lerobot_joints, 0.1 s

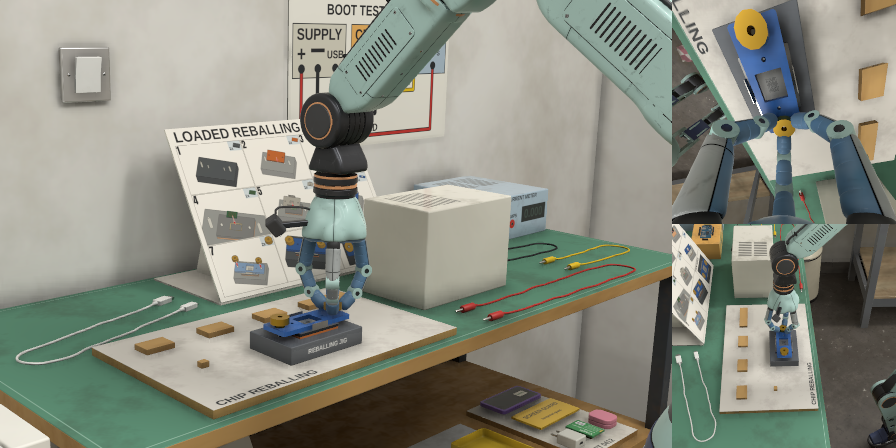R joints 12 37 91 3 45 50, 523 -114 66, 0 1 -100, 44 -90 -1, 19, tips 0 -17 146, 15 9 146, -15 9 146. Torso joints 287. Camera -38 959 445, 45 -87 -22, -88 -47 2
{"j1.pos": 12.1, "j2.pos": 37.1, "j3.pos": 91.2, "j4.pos": 2.5, "j5.pos": 44.9, "j6.pos": 49.8, "grip.pos": 13, "thumb_x.pos": 0.0, "thumb_y.pos": -17.2, "thumb_z.pos": 145.8, "index_x.pos": 15.2, "index_y.pos": 8.8, "index_z.pos": 145.5, "middle_x.pos": -14.9, "middle_y.pos": 8.7, "middle_z.pos": 146.1, "t1.pos": 287.4}

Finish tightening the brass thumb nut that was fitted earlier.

{"j1.pos": 12.1, "j2.pos": 37.0, "j3.pos": 91.3, "j4.pos": 2.6, "j5.pos": 45.0, "j6.pos": 51.9, "grip.pos": 3, "thumb_x.pos": 1.0, "thumb_y.pos": 4.8, "thumb_z.pos": 133.8, "index_x.pos": -14.9, "index_y.pos": 0.7, "index_z.pos": 127.5, "middle_x.pos": 8.3, "middle_y.pos": -13.1, "middle_z.pos": 127.0, "t1.pos": 287.5}
